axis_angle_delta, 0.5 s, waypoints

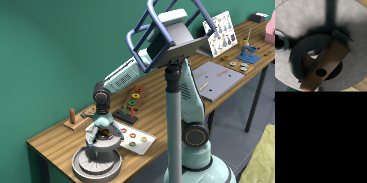R 308 233 147, 1 -2 -100, 11 -99 2, 142, tips 0 -90 141, 77 45 141, -76 44 142. Base. Camera -550 981 1140, 55 -63 -54, -73 -68 4

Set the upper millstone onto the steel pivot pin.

position: -0.3 4.4 -3.1; rotation: 1.00 -0.08 0.03 0.8; thumb: 0.0 3.3 0.8; index: -4.6 -2.7 0.8; middle: 4.5 -2.6 0.7
